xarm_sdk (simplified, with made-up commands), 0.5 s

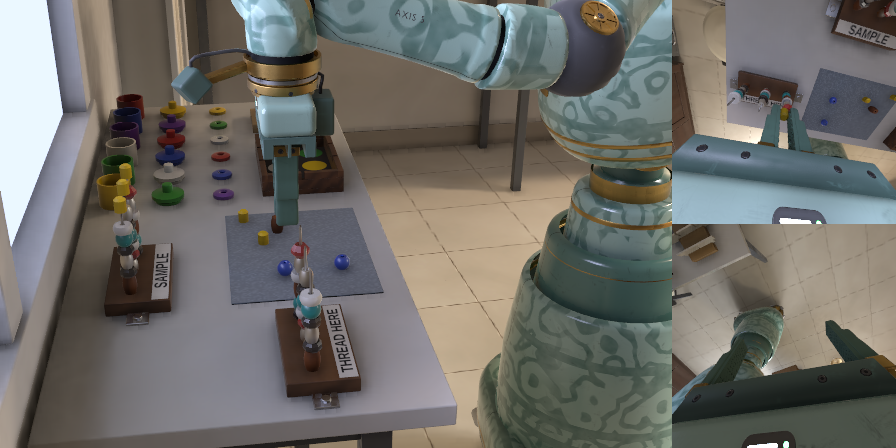R 334 -307 276, 0 0 -100, 0 -100 0, 110. L 532 537 148, 1 0 -100, 11 -99 1, 12. Camera 501 1329 520, -2 -90 -44, -100 2 -1
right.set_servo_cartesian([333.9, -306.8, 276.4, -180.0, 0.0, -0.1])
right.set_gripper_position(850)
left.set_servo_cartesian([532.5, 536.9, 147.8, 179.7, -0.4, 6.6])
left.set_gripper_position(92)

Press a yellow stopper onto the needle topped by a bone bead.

right.set_servo_cartesian([333.9, -306.8, 276.5, -180.0, 0.0, -0.1])
left.set_servo_cartesian([510.4, 615.5, 144.2, 180.1, -0.4, 6.7])
left.set_gripper_position(0)
